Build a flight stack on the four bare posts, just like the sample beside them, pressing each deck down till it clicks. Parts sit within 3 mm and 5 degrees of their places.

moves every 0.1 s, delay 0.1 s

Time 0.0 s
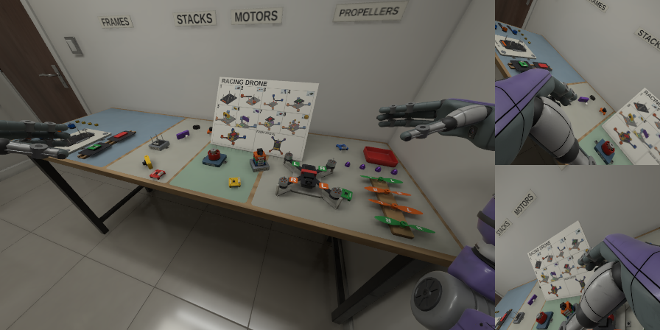C537 R570531325409529529531500595096t515488623i521606624m504606625r487607622e581584265 L417534313569539561567498425096t515512623i521394624m504394625r487393622e394586237 E502537

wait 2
Ri501500500r500489501
Ri502500500m501500500r500458494
Ri502500500m502500500r502437467
Rm502500500r503450448
Rr502479458
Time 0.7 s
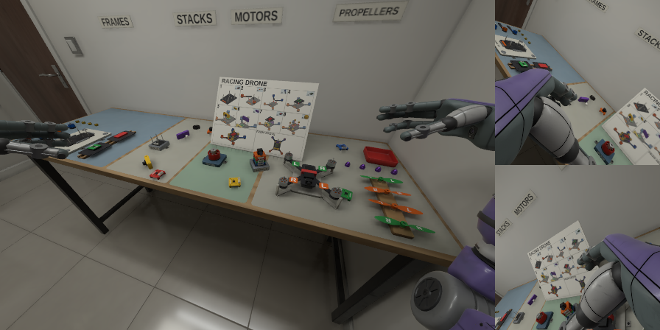C537 R570531325409529529531500595096t515488623i523605624m505606625r488561613e581584265 L417534313569539561567498425096t515512623i521394624m504394625r487393622e394586237 E502537

Rr501497480
Rr500499493
Ri500498501r500500495
R496497505502500496500t500506501i500491501m500494500e505497500
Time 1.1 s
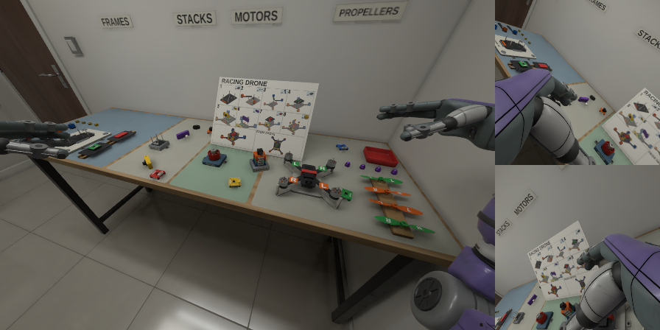C537 R570531325409529529531500595096t515488623i523606624m506606625r490539570e581584265 L417534313569539561567498425096t515512623i521394624m504394625r487393622e394586237 E502537

R490493514505499489500t500511501i500486501m500488500e513491500
R485489520507498482500t500512501i501488500m500488500e517483504
R483488521508498476500t500513500i501490500m500488500e514478510
R483488520508499472500t500512500i500489500m500488500
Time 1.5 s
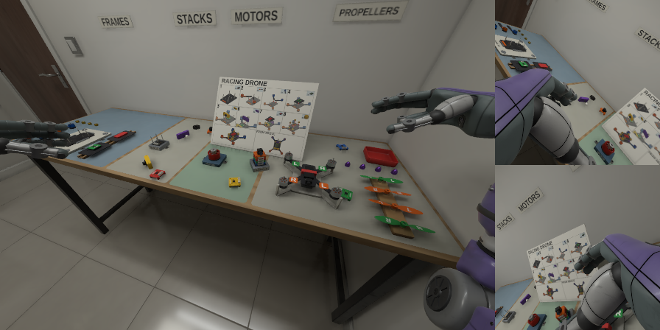C537 R566529330414541530528490595080t515498624i523592626m506596625r490540566e585581266 L417534313569539561567498425096t515512623i521394624m504394625r487393622e394585238 E502537

R484489518508500471500t500513500i500490500m500488500
R486491515507500471500t500506500i500496500m500495500
R486491513507500470500t500504500i500498500m500495500
R486492513507500470500t500504500i500497500
